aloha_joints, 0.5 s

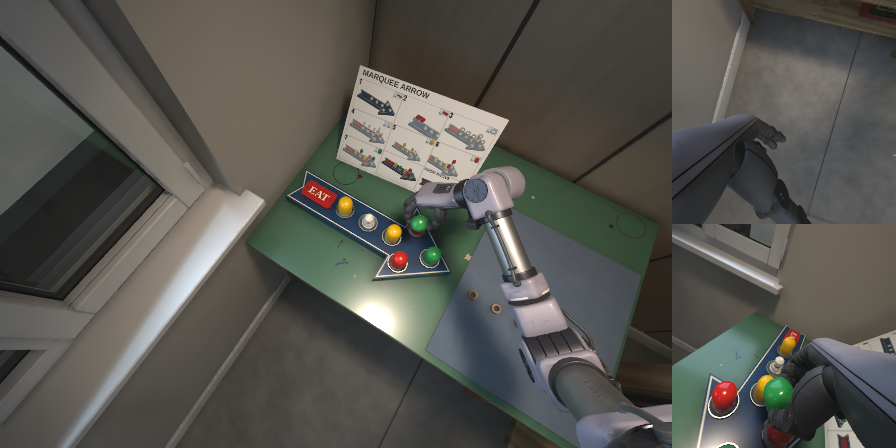R joints 5 24 98 55 -82 -35, 446 -302 976, -19 13 -97, 72 69 -5, 33, tips 15 23 124, 23 72 125, 5 71 125, -12 43 55, -28 40 50. L joints -34 0 51 6 -32 0, -167 256 660, -79 -9 -61, -61 -3 79, 96, tips 15 12 123, 26 -105 124, 5 -106 125, -16 -106 122, -40 -102 103. Torso joints 646. Base. Camera 214 -15 1733, 35 -10 -93, -27 -96 0
[-0.602, 0.001, 0.884, 0.105, -0.553, -0.005, 1.00, 0.015, 0.012, 0.123, 0.026, -0.105, 0.124, 0.005, -0.106, 0.125, -0.016, -0.106, 0.122, -0.040, -0.102, 0.103, 0.094, 0.417, 1.706, 0.961, -1.440, -0.604, 0.34, 0.015, 0.023, 0.124, 0.023, 0.072, 0.125, 0.005, 0.071, 0.125, -0.012, 0.043, 0.055, -0.028, 0.040, 0.050, 0.646, 0.000, 0.000, 0.000]

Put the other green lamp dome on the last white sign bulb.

[-0.602, 0.001, 0.885, 0.106, -0.554, -0.006, 1.00, 0.015, 0.012, 0.123, 0.026, -0.105, 0.124, 0.005, -0.106, 0.125, -0.016, -0.106, 0.122, -0.040, -0.102, 0.103, 0.180, 0.335, 1.559, 1.021, -1.353, -0.350, 0.18, 0.017, 0.047, 0.117, 0.022, 0.060, 0.122, 0.005, 0.058, 0.121, -0.012, 0.042, 0.056, -0.027, 0.039, 0.051, 0.646, 0.000, 0.000, 0.000]
